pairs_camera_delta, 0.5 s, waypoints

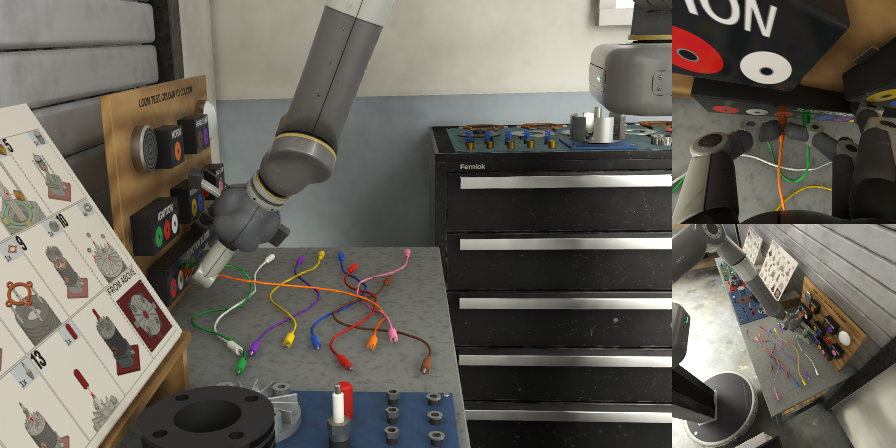R -210 70 1162, -61 62 49, 12 -54 84, 2, tips 0 -15 159, 30 95 176, 0 11 160, -30 94 176. Base. Camera 411, -3 -97 -24

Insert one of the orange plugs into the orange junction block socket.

position x=+0 y=+0 z=+0 rotation rx=+0.0 ry=+0.0 rz=+0.0 grip=+12 thumb thumb_x=+0 thumb_y=-6 thumb_z=-1 index index_x=+0 index_y=+15 index_z=-8 middle middle_x=+0 middle_y=+7 middle_z=+0 ring ring_x=+0 ring_y=+14 ring_z=-7 | base forward=+0 left=+0 turn_left=+0.0
